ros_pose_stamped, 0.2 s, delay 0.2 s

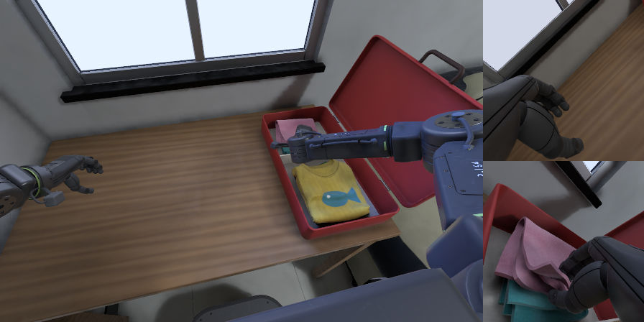R 596 -324 59, 29 -19 -94, 79 -50 35, 15, tips 13 25 104, 17 53 105, 3 52 105, -11 51 102, -23 53 92. L 484 283 174, 15 -13 -98, -95 25 -18, 39, tips 12 -13 105, 18 -65 105, 3 -65 106, -11 -65 102, -23 -67 92. Base. Head -12 52. Camera 127 -15 619, 60 -13 -79, -21 -98 0
right_pose: {position: {x: 0.5965, y: -0.3241, z: 0.0590}, orientation: {x: 0.862, y: 0.476, z: 0.084, w: 0.154}}
right_gripper: {position: 0.0146}
right_thumb: {thumb_x: 0.0130, thumb_y: 0.0251, thumb_z: 0.1042}
right_index: {index_x: 0.0174, index_y: 0.0527, index_z: 0.1053}
right_middle: {middle_x: 0.0033, middle_y: 0.0520, middle_z: 0.1053}
right_ring: {ring_x: -0.0107, ring_y: 0.0512, ring_z: 0.1024}
right_little: {little_x: -0.0231, little_y: 0.0528, little_z: 0.0916}
left_pose: {position: {x: 0.4845, y: 0.2829, z: 0.1738}, orientation: {x: -0.604, y: 0.791, z: -0.099, w: 0.018}}
left_gripper: {position: 0.0391}
left_thumb: {thumb_x: 0.0124, thumb_y: -0.0133, thumb_z: 0.1046}
left_index: {index_x: 0.0180, index_y: -0.0649, index_z: 0.1053}
left_middle: {middle_x: 0.0031, middle_y: -0.0650, middle_z: 0.1056}
left_ring: {ring_x: -0.0108, ring_y: -0.0655, ring_z: 0.1023}
left_little: {little_x: -0.0234, little_y: -0.0672, little_z: 0.0917}
base: {forward: 0.0000, left: 0.0000, turn_left: 0.000}
head: {pan: -0.211, tilt: 0.906}

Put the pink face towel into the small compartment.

right_pose: {position: {x: 0.5927, y: -0.3215, z: 0.0570}, orientation: {x: 0.862, y: 0.476, z: 0.084, w: 0.154}}
right_gripper: {position: 0.0000}
right_thumb: {thumb_x: 0.0130, thumb_y: 0.0299, thumb_z: 0.1042}
right_index: {index_x: 0.0174, index_y: 0.0449, index_z: 0.1055}
right_middle: {middle_x: 0.0033, middle_y: 0.0432, middle_z: 0.1055}
right_ring: {ring_x: -0.0107, ring_y: 0.0428, ring_z: 0.1025}
right_little: {little_x: -0.0232, little_y: 0.0453, little_z: 0.0916}
left_pose: {position: {x: 0.4845, y: 0.2828, z: 0.1738}, orientation: {x: -0.604, y: 0.791, z: -0.099, w: 0.018}}
left_gripper: {position: 0.0393}
left_thumb: {thumb_x: 0.0125, thumb_y: -0.0139, thumb_z: 0.1046}
left_index: {index_x: 0.0180, index_y: -0.0646, index_z: 0.1053}
left_middle: {middle_x: 0.0031, middle_y: -0.0645, middle_z: 0.1055}
left_ring: {ring_x: -0.0107, ring_y: -0.0653, ring_z: 0.1023}
left_little: {little_x: -0.0234, little_y: -0.0667, little_z: 0.0917}
